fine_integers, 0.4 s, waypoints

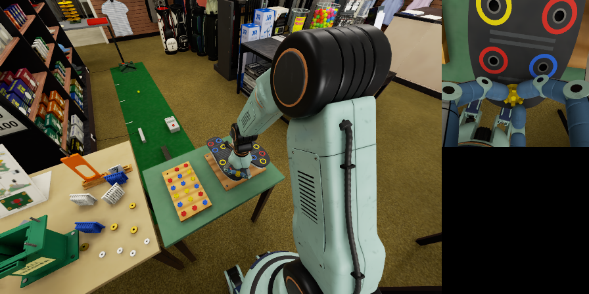R 396 -25 133, -1 0 -100, -21 -98 0, 18, tips 0 -17 132, 14 2 133, -15 13 132. Base. Camera 45 184 773, 62 -22 -76, -34 -94 0
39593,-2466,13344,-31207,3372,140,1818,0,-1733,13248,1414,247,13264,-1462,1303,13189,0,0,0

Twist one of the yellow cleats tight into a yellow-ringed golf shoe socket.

39080,562,16485,-31350,-1711,116,3256,0,-2526,13224,2311,1046,13255,-2036,1445,13140,-2,-1,0
